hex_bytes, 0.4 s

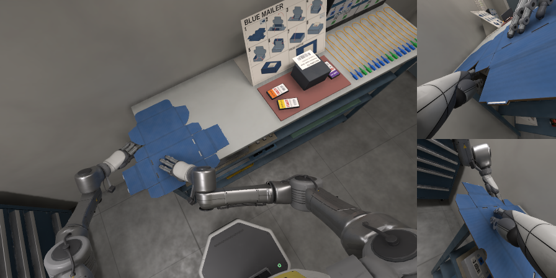R -173 926 187, -4 100 2, -86 -4 51, 40, tips 31 107 98, 29 156 103, 4 170 105, -19 158 104. L -434 981 275, 10 98 17, -49 19 -85, 40, tips 30 -105 101, 29 -155 104, 5 -166 110, -19 -157 105. Base. Camera 1786, -6 93 36, 100 7 0

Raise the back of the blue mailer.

8008008008008008009FD8017EF8067FE7F08118007C883A80B7F48087F37D37DF8008008009EB800800800800800800800800800800800800800800800
